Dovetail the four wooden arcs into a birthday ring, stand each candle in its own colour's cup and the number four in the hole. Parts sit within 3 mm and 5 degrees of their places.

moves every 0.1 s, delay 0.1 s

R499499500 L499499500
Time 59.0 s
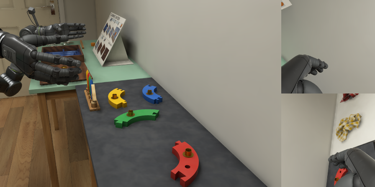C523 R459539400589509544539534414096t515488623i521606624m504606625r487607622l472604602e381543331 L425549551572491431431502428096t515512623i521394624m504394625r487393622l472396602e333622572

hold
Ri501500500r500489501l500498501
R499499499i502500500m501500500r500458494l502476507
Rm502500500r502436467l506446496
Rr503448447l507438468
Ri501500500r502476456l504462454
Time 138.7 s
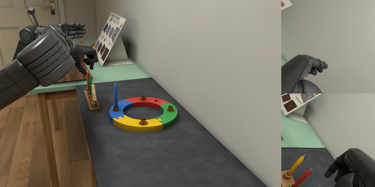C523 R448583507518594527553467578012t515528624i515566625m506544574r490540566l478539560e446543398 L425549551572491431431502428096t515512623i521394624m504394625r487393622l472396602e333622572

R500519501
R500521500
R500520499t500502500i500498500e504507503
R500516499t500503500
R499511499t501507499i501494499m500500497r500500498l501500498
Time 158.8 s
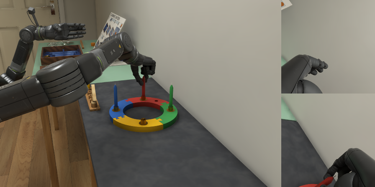C523 R503592499514598516564479574002t515535624i516558625m507545562r490543556l478542551e453557400 L425549551572491431431502428096t515512623i521394624m504394625r487393622l472396602e333622572

hold
Rt501504499i501497499
Rt500499500i500500501
Ri500501500
Rt500498500i500501500
Ri500501499
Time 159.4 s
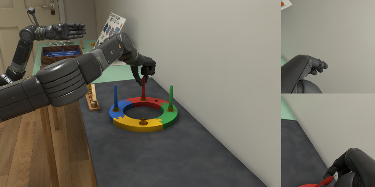C523 R503593499514598515564479574004t515534624i516560625m507545562r490543556l478542551e453557400 L425549551572491431431502428096t515512623i521394624m504394625r487393622l472396602e333622572

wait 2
Rt500499500m500500502r500499502l500499501
Ri500501501m500499505r500498504l500499504
Rt499498501i499502501m500497506r500496505l500499503
Rt500498501m500500505r500498506l501499505
Rm500500503r500500504l500500503
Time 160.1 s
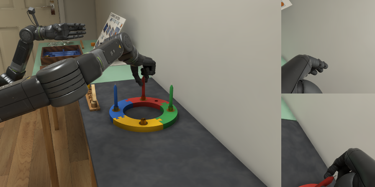C523 R503593499514598516564479574006t515532624i516562625m507544567r490541559l478541554e453557400 L425549551572491431431502428096t515512623i521394624m504394625r487393622l472396602e333622572

Ri500501500m500500502r500501503l500500503
R499497499t500497500i500504500m499500502r500500502l500500502
R499493499m499500502r500500502
R498486500m500500502r500500502e498494504
R496478501m500500502l501500501e496490506
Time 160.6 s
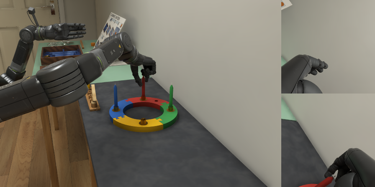C523 R503592499514598516564479574011t515528625i515565625m506544571r490540565l478540558e453557400 L425549551572491431431502428096t515512623i521394624m504394625r487393622l472396602e333622572

R489475503501499500500m500500502e496489505
R479477507501497500500m500500502l500499501e495488504
R467482513502496499500l500499501e495489502
R454489518502495498500m500500501e495489504
R446496522502495498500e496492506
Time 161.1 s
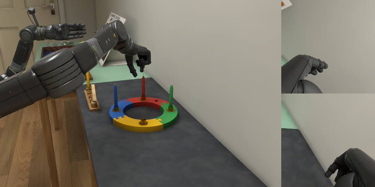C523 R496582503514598517562478575012t515528625i515567625m506543574r490540566l478539559e451551401 L425549551572491431431502428096t515512623i521394624m504394625r487393622l472396602e333622572

R443500524502494499500e495490510
R442500524503494499500
R441501523503493499500
R442501523503493498500
R443501523503493499500e493491521
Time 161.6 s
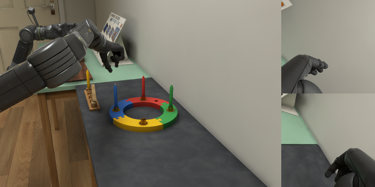C523 R470582515514596522554473580012t515528625i515567625m506543574r490540566l478539560e448546405 L425549551572491431431502428096t515512623i521394624m504394625r487393622l472396602e333622572

R445500522503494499500e491489522
R450500520502495499500e491490522
R461500515502496499500e493494519
R472500510501497499500
R485500504501498500500
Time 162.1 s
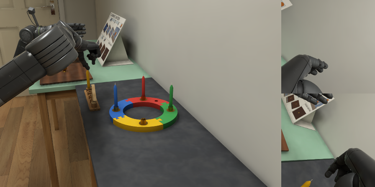C523 R446583526515595527546469583012t515528625i515567625m506543574r490540566l478539560e445541414 L425549551572491431431502428096t515512623i521394624m504394625r487393622l472396602e333622572

R493499501
hold
hold
hold
R500502500
R501507501
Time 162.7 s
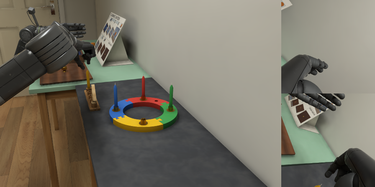C523 R442583527514595528544468584012t515528625i515567625m506543574r490540566l478539560e444541416 L425549551572491431431502428096t515512623i521394624m504394625r487393622l472396602e333622572

R501514501500500499500
R501518501
R500520500
R500520499501500500500t500503500i500497500
R500516499t500504499i500496499e503506502
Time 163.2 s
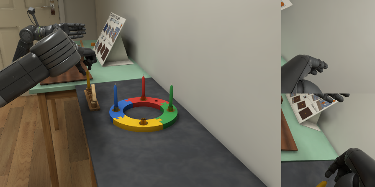C523 R442591528515595528544468584012t515528625i515567625m506543574r490540566l478539560e446544417 L425549551572491431431501428096t515512623i521394624m504394625r487393622l472396602e333622572

R500511499t501509498i501492498m500500497r500500497l501500498e502505503
R500505499t500501500i500499500m500500501r500499500l501500500e500501502
Rt500503499i500497499m500500499r500500499l500500499e501502501
Rt500505499i500495499m500500497r500500497l500500498
Rm500500497r500500497l501500497
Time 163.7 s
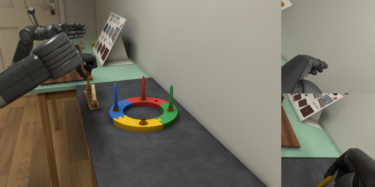C523 R443595528515595529544468584004t515533624i516561624m506543573r490540565l479539559e447546418 L425549551572491431431502428096t515512623i521394624m504394625r487393622l472396602e333622572

Rm500500497r500500497
Rt501505499i501495499m500500497r500500497l501501498
R500498499498500501500t500505499l500500498
R500497500496500502500t500506499m500500497r500500497l500500498
R500495501494500502500i500494498m500500497r500501497l500500498
R500492501494500503500t500507498m500500497l500501498
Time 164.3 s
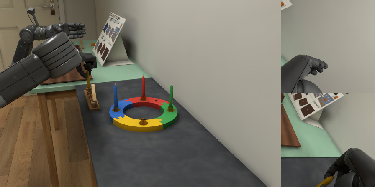C523 R443595528514595526545470584001t515535624i516559625m507543568r490540560l479539554e446546418 L425549551572491431431502428096t515512623i521394624m504394625r487393622l472396602e333622572

R500488500i501494498m500500497l500501498
R500486499t501507498m500501498r500501498
R499487498
R500489498m500501499r499501499l500501499
hold
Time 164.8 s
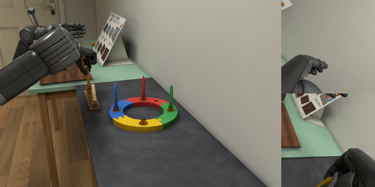C523 R443590529511597521545476586001t515535624i516559624m507544564r490541557l479540552e445543420 L425549551572491431431502428096t515512623i521394624m504394625r487393622l472396602e333622572

R500497499
Rr500501499
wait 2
R504498494500501500500
R510497489500502500500
R520496480500504500500e504500483
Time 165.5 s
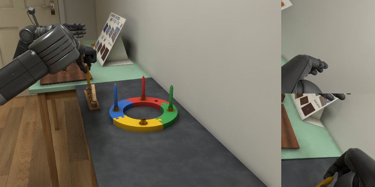C523 R443589528511597521545476586001t515535624i516559624m507545563r490543556l478541551e445543419 L425549551572491431431502428096t515512623i521394624m504394625r487393622l472396602e333622572

R529495472500506500500e505500475
R538493464500508501500e506501468
R543492460499509501500e506503464
R546492457499509501500e506506463
R546492457499510500500e505508464
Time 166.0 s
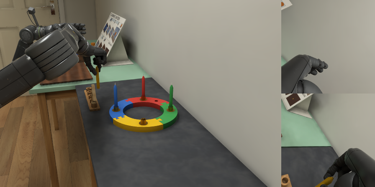C523 R457587515512597520554477581001t515535624i516559624m507545563r490543556l478541551e447543406 L425549551572491431431502428096t515512623i521394624m504394625r487393622l472396602e333621572

R545493456500510500500e503508464
R543493455500510500500e501507466
R540494452500509500500e500509463
R536495450499509500500e498508465
R533498447499510501500e497511463
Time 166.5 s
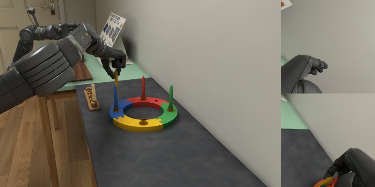C523 R478584494515597517566477571001t515535624i516559624m507545563r490543556l478541551e447547389 L425549551572491431431502428096t515512623i521394624m504394625r487393622l472396602e333622572

R531499445499510501500e495511463
R530499443500510500500e493512462
R528500443499510500500
R527501446499509500500
R526501450499508501500
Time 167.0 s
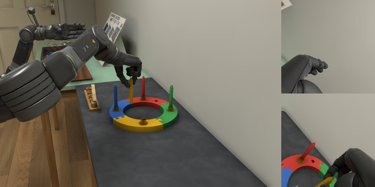C523 R492584468516598514577478560001t515535624i516559624m507545563r490543556l478541551e444552370 L425549551572491431431502428096t515512623i521394624m504394625r487393622l472396602e333622572

R521503459500507500500
R515505469500506500500e494508484
R508505483
R503503492
R500501498
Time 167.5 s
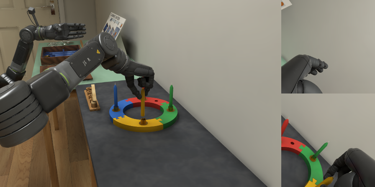C523 R501586450517598512583479552001t515535624i516559624m507545563r490543556l478541551e441558360 L425549551572491431431502428096t515512623i521394624m504394625r487393622l472396602e333622572

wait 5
R499498500
hold
hold
R498499500
R498500500
R498502500
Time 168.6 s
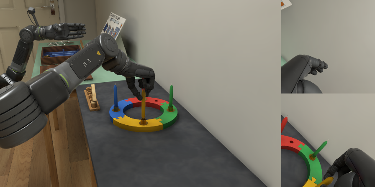C523 R502587450517598512583479552001t515535624i516559624m507545563r490543556l478541551e441558360 L425549551572491431431502428096t515512623i521394624m504394625r487393622l472396602e333622572

R499503500
R499504500
R499505500
R499505500
R499505499
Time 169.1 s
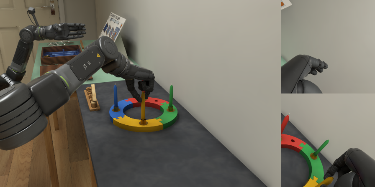C523 R501589450517598512583479552001t515535624i516559624m507545563r490543556l478541551e441559359 L425549551572491431431502428096t515512623i521394624m504394625r487393622l472396602e333622572

R499505499
R499506499
R499505500t502507498i500495499l500501500
R499503500
R499501500
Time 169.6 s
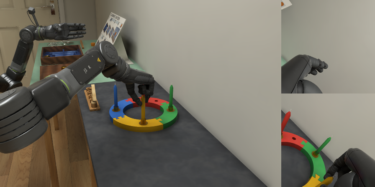C523 R501592450517598512583479552002t516535624i516559625m507545563r490543556l478542551e441560359 L425549551572491431431502428096t515512623i521394624m504394625r487393622l472396602e333622572

R499500500
hold
Rt500503499i500497499m500500501r500500501l501499501
Ri500498499m500500503r500499503l501499502
Rt500502500i500498500m500500502r500499502
Rt500501500i500499500m500500499r500500499l500501500
Rt500499500i500499500l500500499
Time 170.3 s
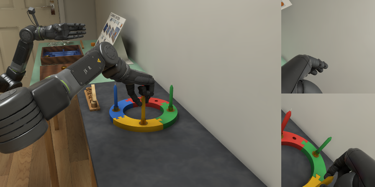C523 R501592450517598512583479552002t516536624i516560625m507545565r490542558l478541553e441560359 L425549551572491431431502428096t515512623i521394624m504394625r487393622l472396602e333622572

Ri500501500l500500499
Rt500498500l500500499
hold
hold
Rt500498500m500500503r500500503l500500501
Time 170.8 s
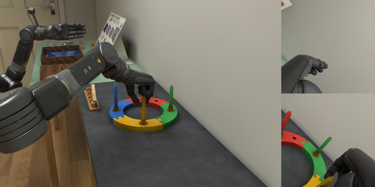C523 R501592450517598512583479552004t516533624i516561625m507545563r490542556l478542551e441560359 L425549551572491431431502428096t515512623i521394624m504394625r487393622l472396602e333622572

Rt500498500i500501500m500499504r500499504l501498505
Rt500498500m499499508r500498508l501499504
Rt499498500l501498505
Ri499501500l501499504
Rm500500502r500500502
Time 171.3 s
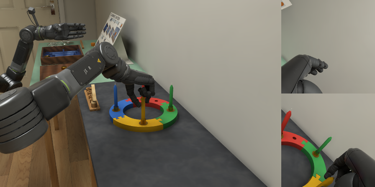C523 R501592450517598512583479552007t515531624i516563625m506543571r490540564l479540556e441560359 L425549551572491431431502428096t515512623i521394624m504394625r487393622l472396602e333622572

Rm500500502r500500502l500500502
R499496499t500497500i500503500m500500502
R499493499m500500502l500500501
R498487500
R497481501499499500500
R495476503500496499500
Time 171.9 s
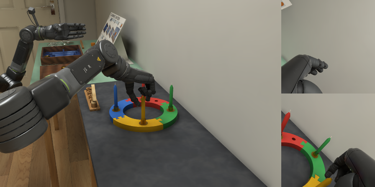C523 R501590450517598512583479552012t515528624i515566625m506543574r490540566l479539559e441560359 L425549551572491431431502428096t515512623i521394624m504394625r487393622l472396602e333622572

R492474506500493498500
R487478509500489498500e498492502
R481483513500485497500
R478489516500482496500
R475492518500479496500
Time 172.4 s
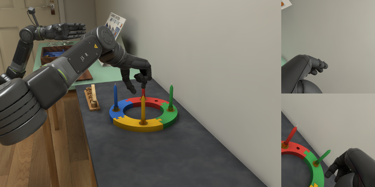C523 R497581453518597514575478562012t515528624i515566625m506543574r490540566l479539559e440556360 L425549551572491431431502428096t515512623i521394624m504394625r487393622l472396602e333622572

R475494518500478496500
R474494519501478496500
R475495518501478496500
R476495518501478496500
R478496516500478496500e504501506
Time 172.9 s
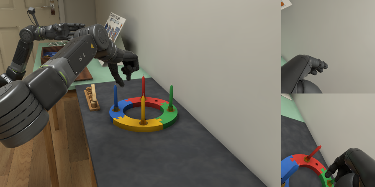C523 R486578463519596520547473584012t515528624i515566625m506543574r490540566l479539559e441558360 L425549551572491431431502428096t515512623i521394624m504394625r487393622l472396602e333622572

R481498514500478496500
R484499511500478496500
R488501508500478496500
R490501506501478496500
R491503506501478496500
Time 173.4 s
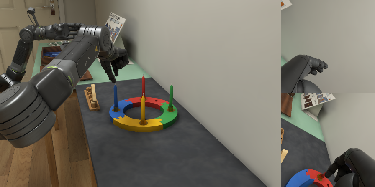C523 R478577470517595526513471595012t515528624i515566625m506543574r490540566l479539559e444560363 L425549551572491431431502428096t515512623i521394624m504394625r487393622l472396602e333622572

R491503506500478496500
R491503506500478496500
R491502506500478496500e509505515
R492502505500478496500e508504516
R492502505500478496500e508503517
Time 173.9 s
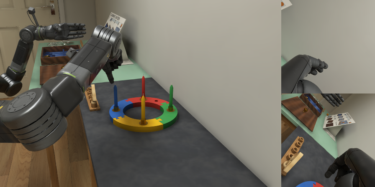C523 R474579473512594532476471593012t515528624i515566625m506543574r490540566l479539559e448565368 L425549551572491431431502428096t515512623i521394624m504394625r487393622l472396602e333622572

R492503505500478496500
R492503506500478496500
R492503506500478496500
R491503506500478496500
R492503506500478496500
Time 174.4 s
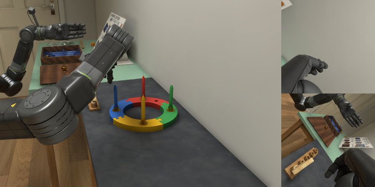C523 R470581476506593535443474578012t515528624i515566625m506543574r490540566l479539559e452567376 L425549551572491431431502428096t515512623i521394624m504394625r487393622l472396602e333622572

R492502506500478496500e506500526
R492502506500479496500
R491502506500479496500
R491503506500478496500
R492503506500478496500
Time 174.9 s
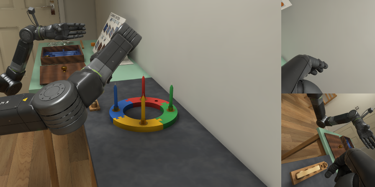C523 R466582479500593537418479553012t515528624i515566625m506543574r490540566l479539559e455567388 L425549551572491431431502428096t515512623i521394624m504394625r487393622l472396602e333621572

R492503506500478496500
R492503506500478495500e501496530
R492502506500478495500e499496529
R492502506500479495500e499495531
R491502506500478496500e497497530
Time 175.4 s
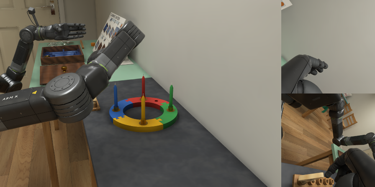C523 R463584482493593536403485520012t515528624i515566625m506543574r490540566l479539559e456567401 L425549551572491431431501428096t515512623i521394624m504394625r487393622l472396602e333622572

R491503506500478496500
R492503506499479496500
R493502505499481496500
R493502504500483496500
R494501502500487497500e496495518
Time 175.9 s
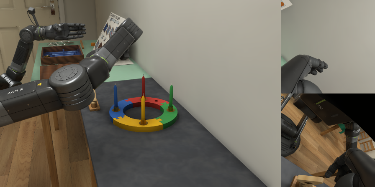C523 R459586486487594532401492486012t515528624i515566625m506543574r490540566l479539559e455565414 L425549551572491431431502428096t515512623i521394624m504394625r487393622l472396602e333622572

R496500501500491498500e495492510
R498499500500495499500e496491507
hold
hold
hold
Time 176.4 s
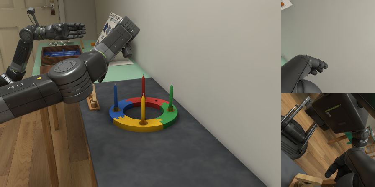C523 R457586487486594530404495472012t515528624i515566625m506543574r490540566l479539559e453563419 L425549551572491431431502428096t515512623i521394624m504394625r487393622l472396602e333622572

hold
hold
hold
R499500498
hold
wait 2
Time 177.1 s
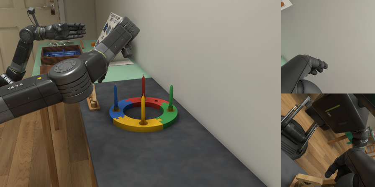C523 R457587487486594530404495472012t515528624i515566625m506543574r490540566l479539559e453563418 L425549551572491431431502428096t515512623i521394624m504394625r487393622l472396602e333622572

R497502498
R495506497500499499500
R495512497
R497516497t500502500i500497500
R498515498t500503499i500496499
R499512499t501508499i501492498m500500497r500500497l500500498
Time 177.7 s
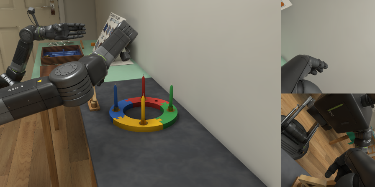C523 R456591486486595530404495471012t515528624i515566625m506543574r490540566l479539559e454565416 L425549551572491431431502428096t515512623i521394624m504394625r487393622l472396602e333622572

R499506500t500500501i500499500m500500501r500501500l501500500
Rt500502500i500497500m500501500r500500499l500500499
Rt499498501i499503501m500500502r500500502l500500501
Rt500502500i500500501
Rt500504500i500497500m500500501
Rt500505500
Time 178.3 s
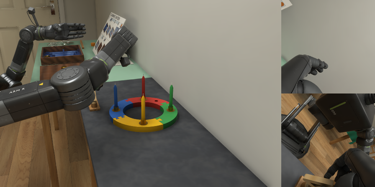C523 R456594486486595530404495471006t515531624i515562625m506543574r490540566l478539559e455567416 L425549551572491431431502428096t515512623i521394624m504394625r487393622l472396602e333622572

Rt500504500i501494500
Rt500501500i500499500
Rt501504498i501495498m500500498r500500499l500500499
Rt501508497i501492497m500500497r500500497l501500497
R499498500499500499500m500500497
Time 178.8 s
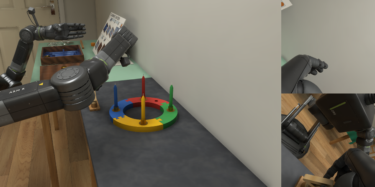C523 R456594486486595530404495471002t515534624i516559626m506544574r490540566l478539559e455567416 L425549551572491431431502428096t515512623i521394624m504394625r487393622l472396602e333622572

R499497501498500499500t500508498m500500497r500500497
R498494502496500499500m500500497r500500497l501500498
R498492502495501499500m500500497r500500497l500500498
R498488501t501508498m500500497r500500497l500500498
R499486500m500500497r500500497l500500498e496490508
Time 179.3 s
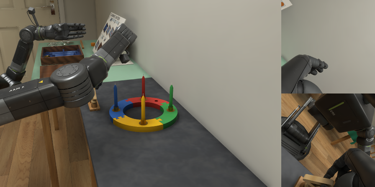C523 R456593487487596525404495471001t515535624i516558625m506544569r490540561l479539555e454565419 L425549551572491431431502428096t515512623i521394624m504394625r487393622l472396602e333622572

R499487499
R500490498m500500497r500501497l500501498
hold
hold
R499499499m500501498r499501499l500501499
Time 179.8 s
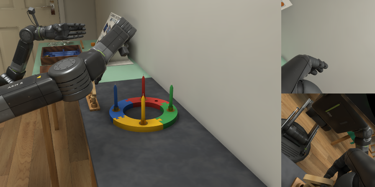C523 R456588487488596524404495472001t515535624i516558625m507544565r491541557l479540552e453562420 L425549551572491431431502428096t515512623i521394624m504394625r487393622l472396602e333622572

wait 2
R501497498500502500500m500500499r500502499l500501499
R504495498500504500500
R509492497501509500500
R513489497501513500500
R517486496501518500500
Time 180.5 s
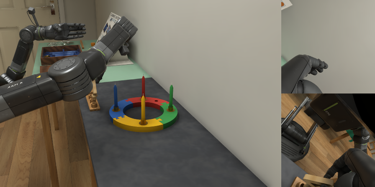C523 R457587487489596525403495477001t515535624i516558625m507545563r490543556l478542551e453562420 L425549551572491431431502428096t515512623i521394624m504394625r487393622l472396602e333622572

R519484496501520500500e499493488
R520483495502522500500e500492485
R521483495502522500500e500492487
R521483496502522500500e500494489
R521484496501522500500e499492490
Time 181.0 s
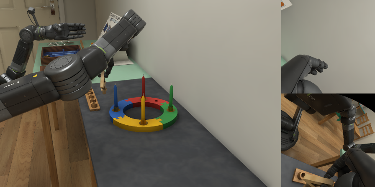C523 R466580486498596529401495509001t515535624i516558625m507545563r490543556l478542551e453559413 L425549551572491431431502428096t515512623i521394624m504394625r487393622l472396602e333622572

R521483496501523500500
R520482496501523500500
R520482496502522499500
R520483496502522499500
R521485497502522500500
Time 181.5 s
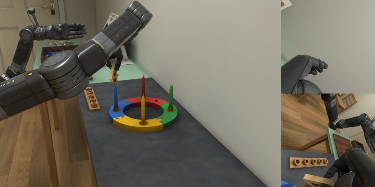C523 R477572484508595529411494544001t515535624i516558625m507545563r490543556l478542551e452555408 L425549551572491431431502428096t515512623i521394624m504394625r487393622l472396602e333622572

R521488499502522500500
R520494501502522500500
R519500503501522500500e499497491
R519506506501522500500
R519510508501523499500
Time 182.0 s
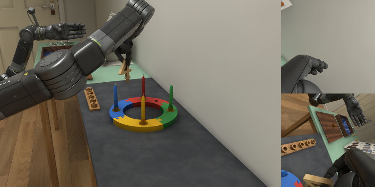C523 R487569484518595526432493573001t515535624i516558625m507545563r490543556l478542551e452553403 L425549551572491431431502428096t515512623i521394624m504394625r487393622l472396602e333622572

R519514509502523499500
R519515510502522500500
R519514510502522500500
R519514510502522500500e499499499
R519514510502522499500
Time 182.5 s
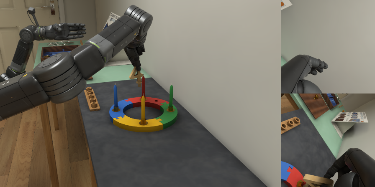C523 R497575488527594520463491592001t515535624i516558625m507545563r490543556l478542551e452554399 L425549551572491431431502428096t515512623i521394624m504394625r487393622l472396602e333622572

R519514510501522499500
R519513510501522500500
R519513510502522500500
R518514509502522499500
R516514509501519499500
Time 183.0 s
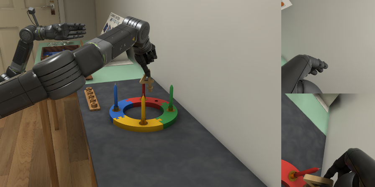C523 R507582493532594511498489599001t515535624i516558625m507545563r490543556l478542551e452553401 L425549551572491431431502428096t515512623i521394624m504394625r487393622l472396602e333622572

R513513507501515499500e498496513
R510511505501511500500e497497510
R505508502501507500500
R502506500500504500500
hold
